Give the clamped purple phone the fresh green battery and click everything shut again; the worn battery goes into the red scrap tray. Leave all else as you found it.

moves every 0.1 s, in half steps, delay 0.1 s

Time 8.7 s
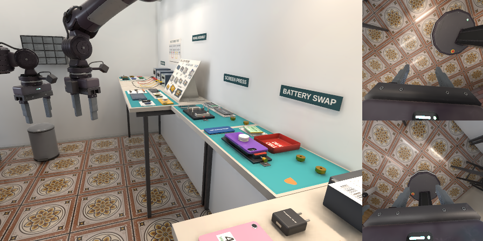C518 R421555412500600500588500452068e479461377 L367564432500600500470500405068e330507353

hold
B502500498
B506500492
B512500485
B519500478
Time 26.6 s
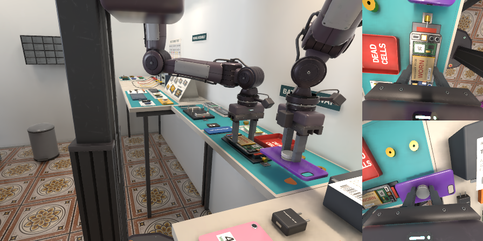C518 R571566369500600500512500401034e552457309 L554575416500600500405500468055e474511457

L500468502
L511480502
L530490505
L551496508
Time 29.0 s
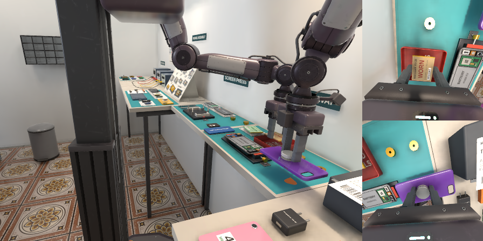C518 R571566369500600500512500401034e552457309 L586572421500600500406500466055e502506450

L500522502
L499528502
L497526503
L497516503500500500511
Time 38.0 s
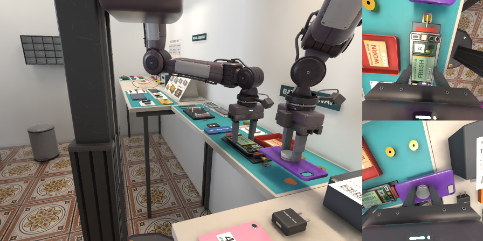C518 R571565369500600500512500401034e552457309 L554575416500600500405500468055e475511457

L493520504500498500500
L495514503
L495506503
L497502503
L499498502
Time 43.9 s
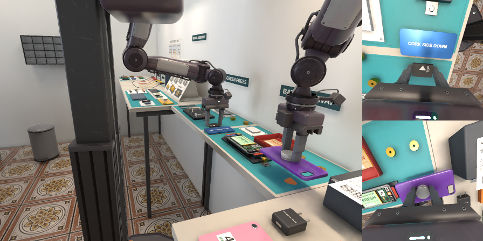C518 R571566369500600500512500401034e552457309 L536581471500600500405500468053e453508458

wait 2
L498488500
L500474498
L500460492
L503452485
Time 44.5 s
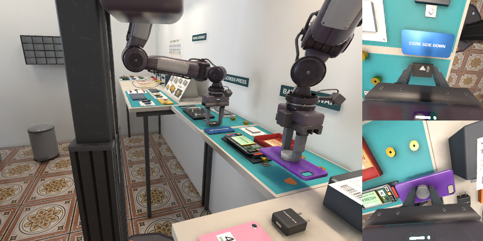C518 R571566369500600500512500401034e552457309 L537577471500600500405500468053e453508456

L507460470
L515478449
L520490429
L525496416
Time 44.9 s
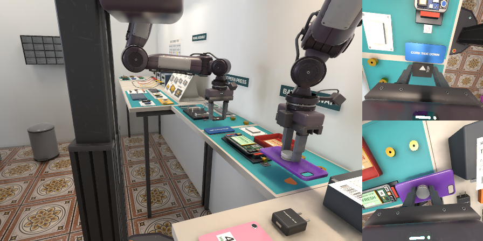C518 R571566369500600500512500401034e552457309 L539570464500600500405500468053e454508450

L528500403
L529500398
L529500396
L530498394
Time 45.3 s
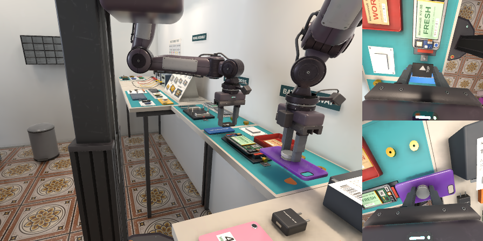C518 R571566369500600500512500401034e552457309 L546570441500600500405500468053e459509456

L532498394
L531498398
L527500407
L523500416
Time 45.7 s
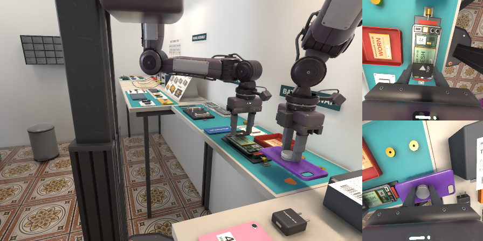C518 R571566369500600500512500401034e552457309 L554570418500600501405500468053e472511455

L519502434
L513504452
L506506474
L502504489
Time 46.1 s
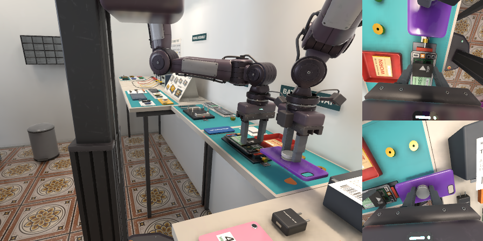C518 R571566369500600500512500401034e552457309 L558571404500600500405500468053e482511452

L499502496
hold
hold
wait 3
L497498503
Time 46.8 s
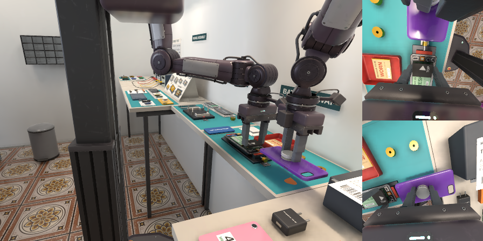C518 R571566369500600500512500401034e552457309 L558572403500600500405500468053e483510451

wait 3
L499502502
L499506502
L499508502
L498508500
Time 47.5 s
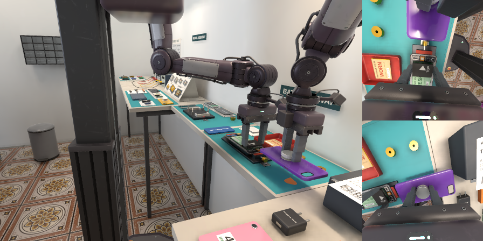C518 R571566369500600500512500401034e552457309 L558572403500600500405500468053e483510451

L498504500
L497502503500500500510
L497502503500500500509
hold
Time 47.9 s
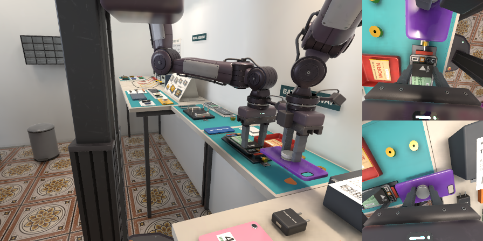C518 R571566369500600500512500401034e552457309 L558574403500600500405500468053e484510452

hold
hold
hold
hold
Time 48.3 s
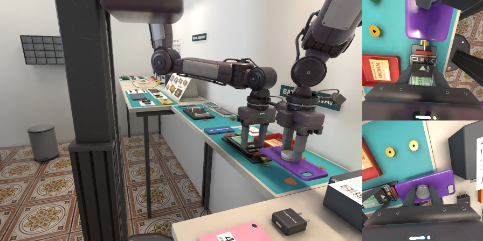C518 R571566369500600500512500401034e552457309 L558574403500600500405500468060e484510452

hold
hold
L498492500
L499486502500500498468
hold
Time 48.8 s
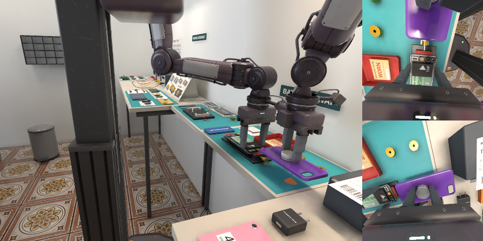C518 R571566369500600500512500401034e552457309 L558573403500600500405500468062e483510452

L499494502
hold
L499498502
hold
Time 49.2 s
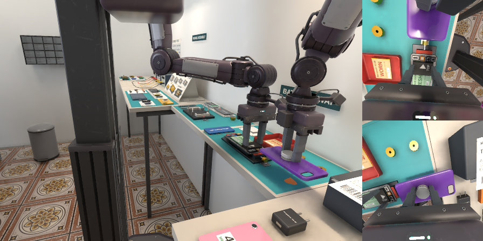C518 R571566369500600500512500401034e552457309 L558572404500600500405500468037e483510452

hold
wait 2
L496504501
L496508501500500502500
L497510503
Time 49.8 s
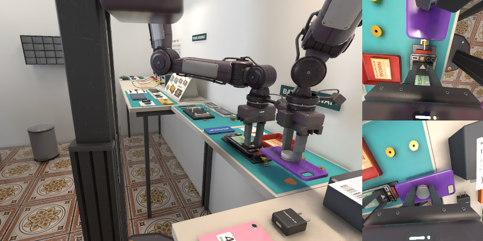C518 R571566369500600500512500401034e552457309 L558573404500600500405500468030e483510452

L495512503
L493520506
L489528507500500502500
L489532507
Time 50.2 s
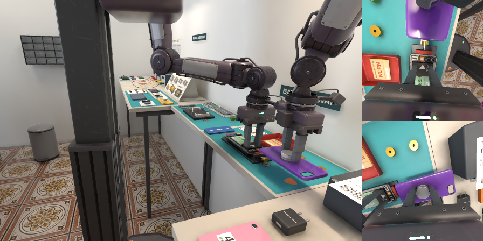C518 R570565369500600500512500401034e552457309 L558574404500600500405500468030e483510452

L488534509
hold
hold
L491522506
L495510503
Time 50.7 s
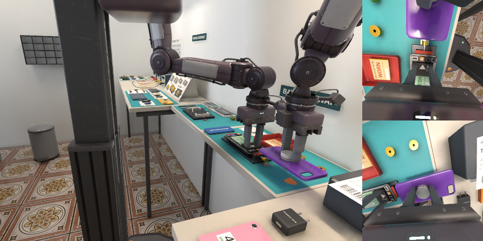C518 R570566369500600500512500401034e552457310 L558574404500600499405500468030e483510452

L497502503
L499494502500500500500
L499490502
L498490500
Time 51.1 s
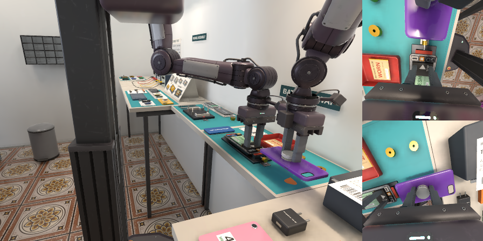C518 R571566369500600500512500401034e552457309 L558574404499600500405499468030e483511451

hold
hold
hold
L496488509500500498540
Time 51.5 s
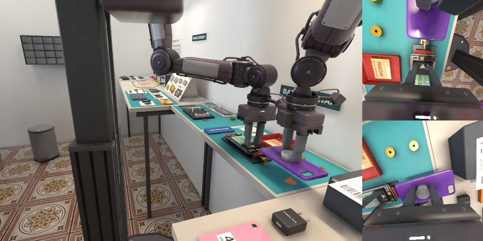C518 R571565369500600500512500401034e552457309 L558572404499600500405499468030e483510451

L492476518500500498540
R494498510 L486462536500500500540
R491498521 L480454552500500500540
R485498539 L475462568500500500540
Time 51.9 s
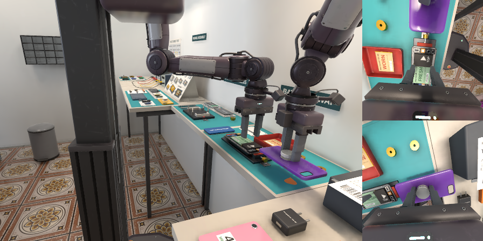C518 R571566370500600500512500401034e552457310 L557567408500600500405500468038e479511451

R480498556e516510541 L470478583500500500527
R475498576e520512559 L467490594
R470498589e519520572 L466496601
R464498599e517522580 L466500601
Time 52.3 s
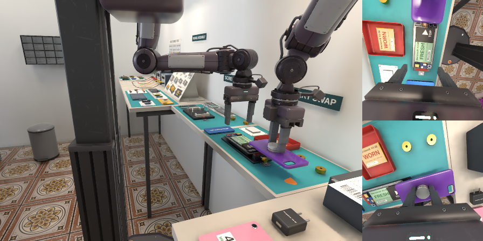C518 R567565381500600500513500401034e555459318 L551562425500600500405500468080e466510452

R463500603502500500500e513522587 L466500599
R466500597e506520585 L467500592
R469502586e500518578 L469500586
R475508566 L475500570
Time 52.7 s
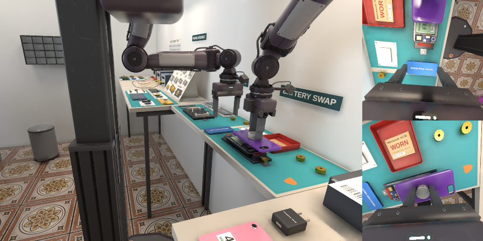C518 R558566406500600500512500401034e558464337 L542562449500600499405500468080e456508448

R483516547 L480498554
R490516529 L486498536
R493512514 L491500521
R497506503
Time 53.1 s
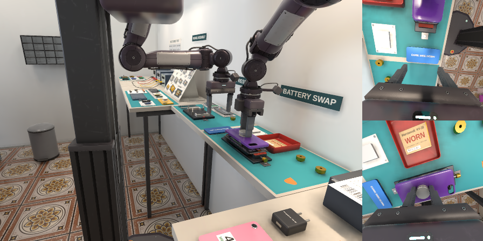C518 R555569415500600500512500401034e556468348 L539562460500600499405500468080e453507444

L498498500
hold
hold
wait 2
L499500496
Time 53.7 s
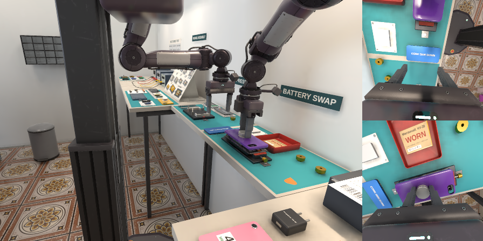C518 R555569416500600501512501401034e556468348 L539562461500600500405500468080e453507444

R499498496
L499498496
hold
hold
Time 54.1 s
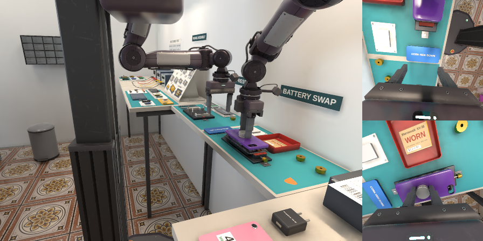C518 R555569415500600501512501401034e556468348 L539562461500600500405500468080e453507444

hold
R498504499
R500508498
R500506498
R498504499
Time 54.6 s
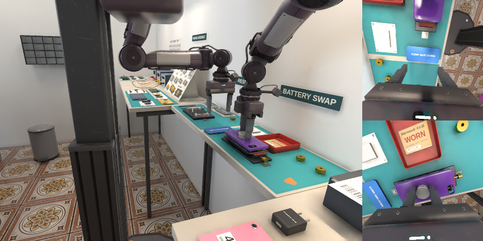C518 R555570415500600501513501401034e556469348 L539562460500600500405500468080e453507444

R498508499
R498512499
R498512499
R497512497
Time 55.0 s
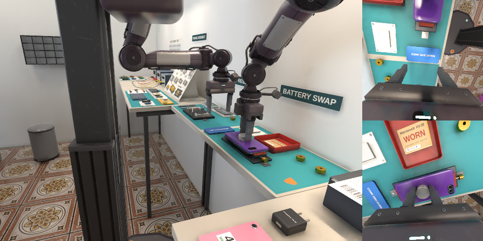C518 R555572415500600501512500401034e555470349 L539562460500600500405500468080e453507444

R495518495
R495524495
R494528493
R492530494
